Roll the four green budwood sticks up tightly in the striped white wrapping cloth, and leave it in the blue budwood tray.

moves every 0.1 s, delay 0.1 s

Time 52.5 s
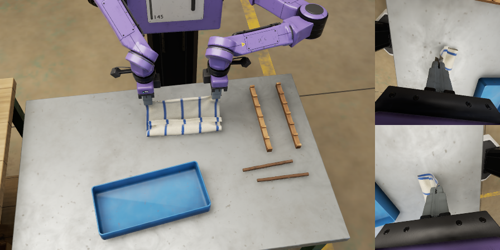C557 R464776452500600501489500599002e419671504 L520775458500600500511500401002e592729501

R505511439 L506511436e476512482
R505522443 L506524440e475518482
R505532448 L506535445e474523484
R504542456 L505545454e477527487
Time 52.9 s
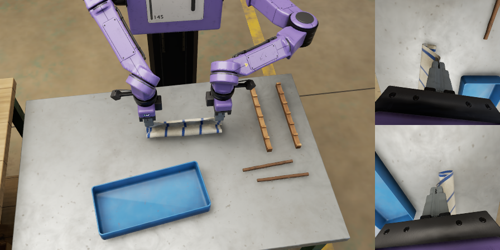C557 R466779432500600501489499599002e423680492 L522778438500600501511501401002e584731495

R503547464 L504550463e479530490
R502543475 L503546474
R502535485 L502537483
R501522493 L501524492
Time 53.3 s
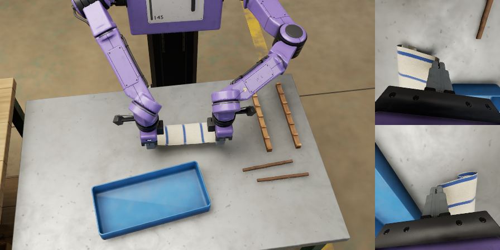C557 R467793421500600501489499599002e428693481 L523793426500600501511501401002e577740491

hold
L500505500
hold
hold
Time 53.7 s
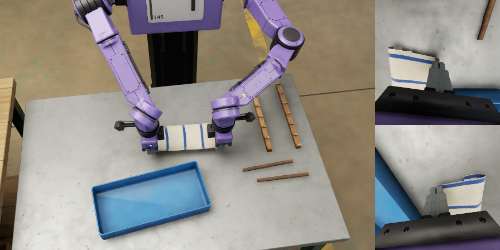C557 R467797420500600500489500599002e429697479 L524797424500600500511500401002e575743490

hold
R500500500500500500540 L500500500500500500540
R500499501500500500540 L500499501500500500540
R501494504500500500540 L500494504500500500540
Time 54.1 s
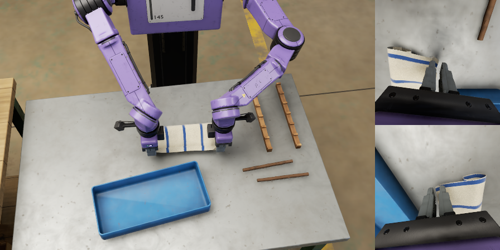C557 R467797420500600500489500599028e429697479 L524798424500600500511500401028e576743490

R501489509500500500534 L500489510500500500534
R501486521 L499486521
R500486532 L497487533e520495510
R498492542 L496492543e525497514
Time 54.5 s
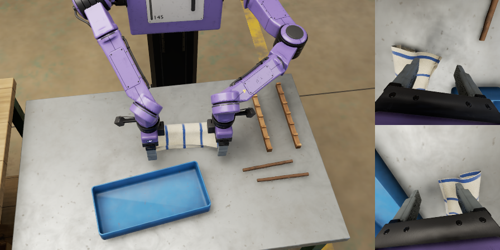C557 R467794423500600500489500599076e429694481 L523794428500600500511500401076e578741491

R496499546 L496500547e523501514
R496510541 L497511542
R497519532 L497520533
R498525520 L498525520
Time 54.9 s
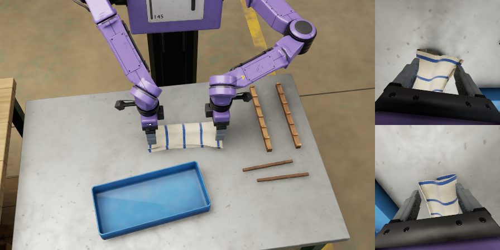C557 R466794437500600499489501599076e427685487 L522795442500600499511499401076e586741496

R499526510 L499526510
R500522504 L499522504
R500517502 L499517502
hold
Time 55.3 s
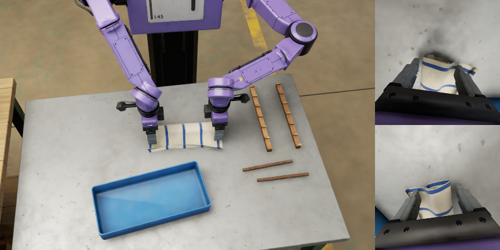C557 R466803441500600500489500599076e429686486 L521803446500600500511500401076e587744498

hold
R500501500 L500501500
Le501503501
hold
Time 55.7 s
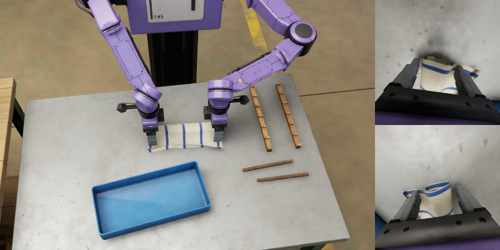C557 R466804441500600500489500599076e430687485 L521804446500600500511500401076e587745498

hold
hold
R500500500500500500460 L500500500500500500460
R500500500500500500460 L500500500500500500460
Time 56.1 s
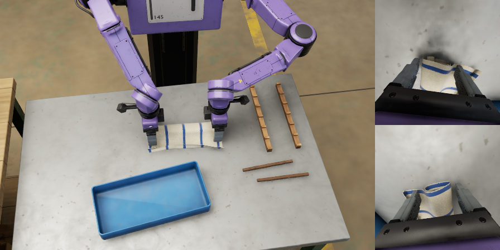C557 R466804441500600500489500599076e429688485 L521804446500600500511500401076e587746498

R500500500500500500460 L500500500500500500460
R500500500500500500490 L500500500500500500490
R500500500500500500490 L500500500500500500490
R500500500500500500490 L500500500500500500490
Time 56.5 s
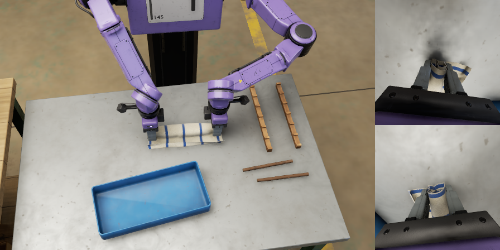C557 R466804441500600500489500599037e429688485 L521804446500600500511500401022e587746498

R500499500500500500490 L500499500500500500490
R500498500500500500490 L500498500500500500490
R500494500500500500490 L500494500500500500494
R500488501500500500491 L500488501500500500494
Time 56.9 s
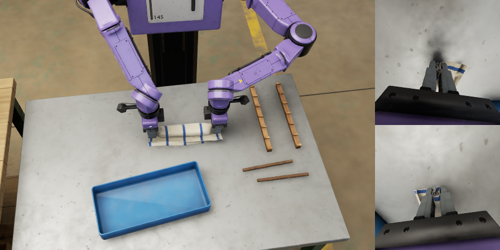C557 R466804441500600500489500599016e429688485 L521804446500600500511500401007e587746498

R500478500500500500492 L500478501
R499469500 L500469501e502484499
R499460500500500500495 L500460500e502482499
R500457501 L500457500e500480498
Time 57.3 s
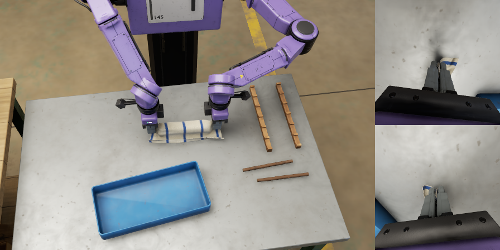C557 R466798441500600500489500599007e428685488 L521799446500600500511500401007e588742498

R500461501 L500461500e499482498
R500470501 L500470500
R500482500 L500482500
hold
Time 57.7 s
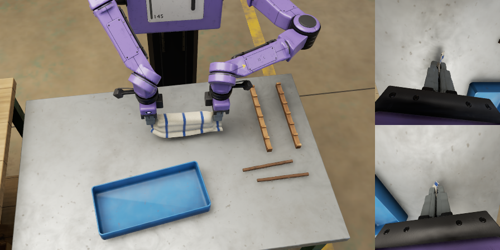C557 R466785441501600500489500599006e425679493 L521785446500600500511500401007e588736497

L500497500
hold
hold
hold
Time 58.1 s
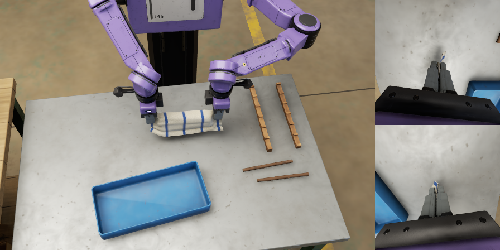C557 R466783441500600500489500599006e424678494 L521784446500600500511500401007e588735497

hold
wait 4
B501500500
B510500500
B525500500
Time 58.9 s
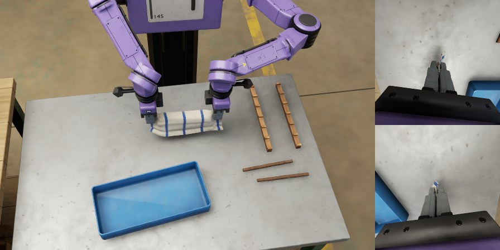C557 R466783441500600500489500599006e424678494 L521784446500600500511500401007e588735497

B539500505
B548501510
B548501509
B541501508
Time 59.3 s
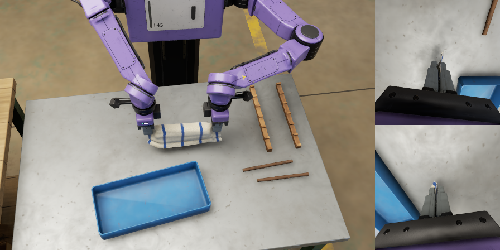C557 R465783427501600500490500600006e425678480 L521784431500600500510500400007e588735481

B526501506
hold
hold
hold
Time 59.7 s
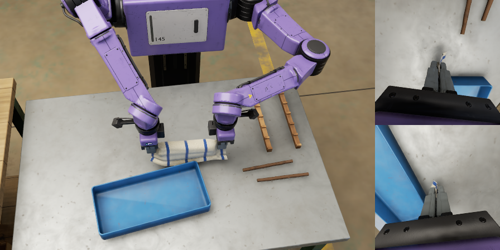C557 R469784414500600501489499599006e427678467 L524784419500600501511501401007e590735471

hold
hold
hold
hold
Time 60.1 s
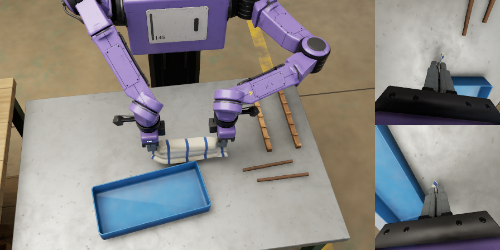C557 R469783415500600500489500599006e427678468 L524784420500600500511500401007e590735471

hold
hold
hold
R492501495500499500500 L492500498500499500500 B500500500
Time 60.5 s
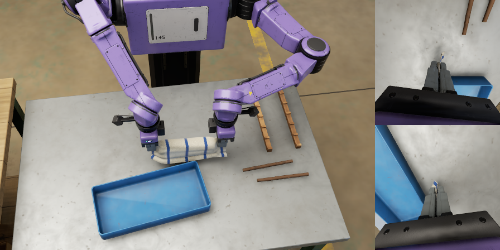C557 R468783415500600500489500599006e427678468 L524784420500600500511500401007e590735471

R484501491500498500500 L483500496500498500500
R470502483500496500500 L468501493500496500500
R458503476500494500500 L456502490500494500500e464498479
R449503471500493501500 L447503488500492500500e456498477
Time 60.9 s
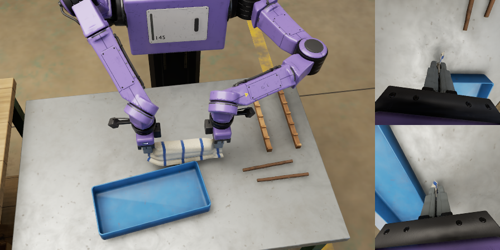C557 R464784412500600500487500599006e424679467 L519784419500600500513500401007e587734468

R446503469499492501500 L444503487500492500500e451500478
R446503469499491501500 L443502487499491500500e448498480
R449503468499491500500 L446503486499491500500e448500484
R460505467498493500500 L457504482498492500500
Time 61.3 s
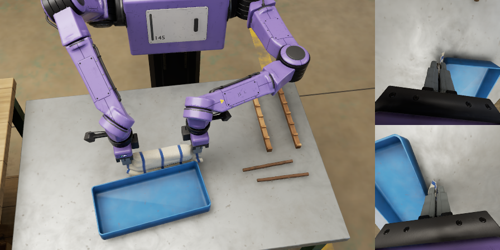C557 R448785402500600500478500598006e414683463 L502785414500600501522501402007e572734461

R473506465496495499500 L471505476496494499500
R489508463494497499500 L488508469494497499500
R501510462493498499500 L501511465493499499500
R508515463492499499500 L508516464492500499500e491511500
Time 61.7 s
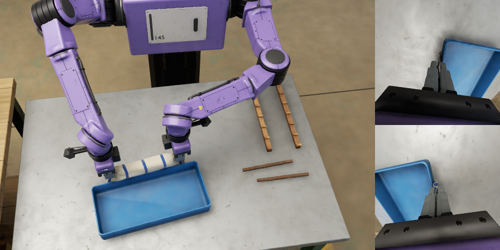C557 R437787391501600497471503596006e409689459 L490786407502600498529497404007e558734457

R510520466491500498500 L510520466491500498500e493514500
R509525471491500497500 L509525470491500498500e494516500
R508527476492500498500 L508528475492500498500e496516501
R506527483 L506527483e495514500
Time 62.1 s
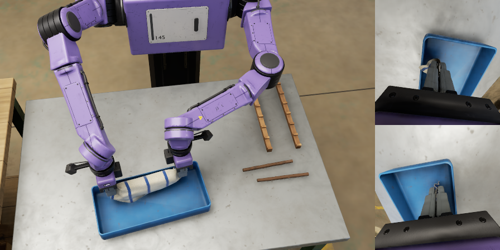C557 R440793379503599489471511595006e412696454 L493792396503599489529489405007e555738457

R505525490 L504525490e497512501
R502519499502500500500 L502520498502500501500e496511501
R499513507506500501500 L499514506506500502500
R497507513509500502500 L497508513509500503500
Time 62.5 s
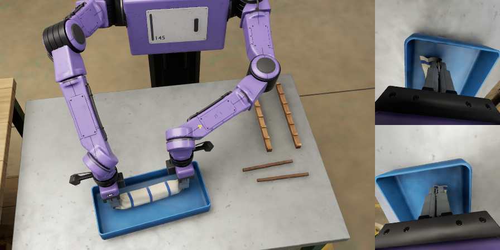C557 R441801375504599486471515594006e414702450 L495801391504599486529485405007e553742457

R496504516510500503500 L495504516510500503500
R496502515509500503500 L496502515509500502500
R497501512508500503500 L497501512507500502500
R498501508 L498500507505500501500
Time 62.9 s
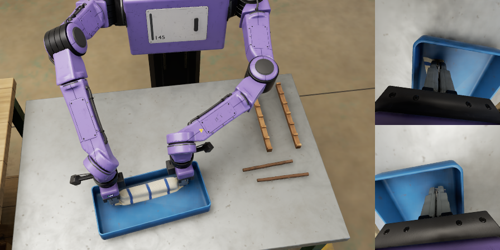C557 R440803379501600495471505595006e414704449 L493803396501600496529496404007e552743457

L499500504
hold
hold
hold
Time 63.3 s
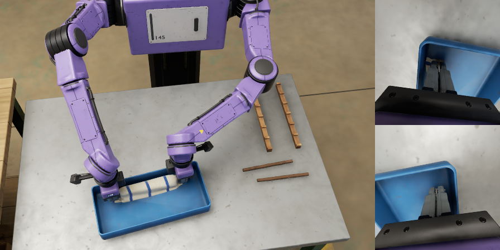C557 R440803381500600500471500596006e415704449 L493803398500600500529500404007e552743457

hold
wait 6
R499501500500500500511 L500500500500500500510
R499500499
R499498499 L500498499
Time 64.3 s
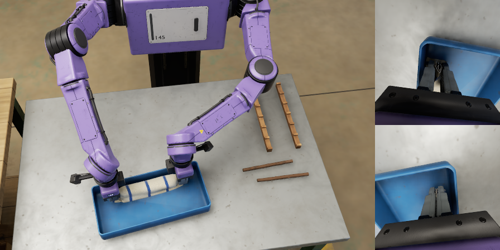C557 R440803381500600500471500596006e415704449 L493803398500600500529500404017e552743457

R500495499 L501494499
R499489498 L502488499
R498481498 L503481499
R497472497 L505473500e506489499
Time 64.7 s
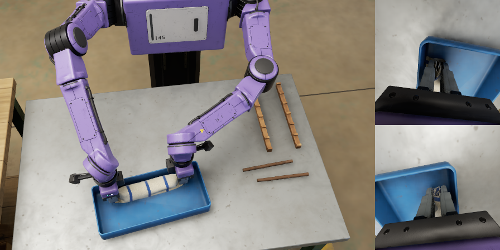C557 R439801381500600500471500596017e415704449 L493801397500600500529500404017e552742457

R495465498 L506466501e507487499
R490461501 L509461506e514484500
R484458505 L512458513e521479501
R475458512 L515457524e531478503
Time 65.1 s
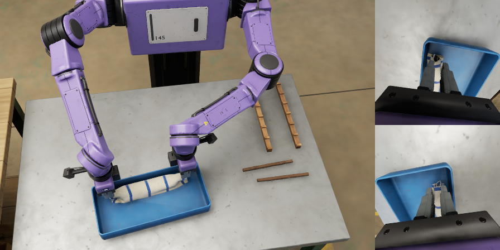C557 R437790380500600499471501596017e413699452 L495790398500600500529500404017e554738457

R467458518 L519458533
R462459523 L521459539
R462461524 L521461541
R468468521 L518468535
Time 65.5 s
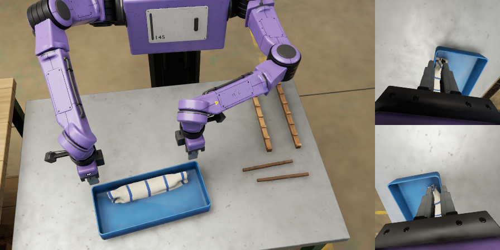C557 R427776386500600499471501596017e405690459 L501776408500600499529499404017e566730459

R475476515 L514476527e523485510
R485486509 L508486516e511493505
hold
L501498502
